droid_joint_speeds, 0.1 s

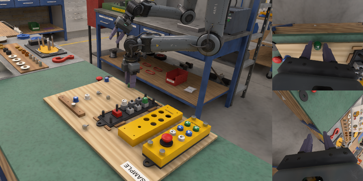R joints 1 15 -21 109 -27 -69 121, 489 -117 184, 52 15 -84, 77 35 53, 38. L joints -8 1 -21 93 24 -85 34, 356 141 33, -1 0 -100, -59 81 0, 37. Torso joints 652. Base. Camera 239 1216 565, 7 -88 -47, -99 -10 5

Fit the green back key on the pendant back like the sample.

[0.00, 0.00, 0.00, 0.00, 0.00, 0.00, 0.00, 0.60, 0.00, 0.00, 0.00, 0.00, 0.00, 0.00, 0.00, 0.99, 0.000, 0.000, 0.000, 0.00]
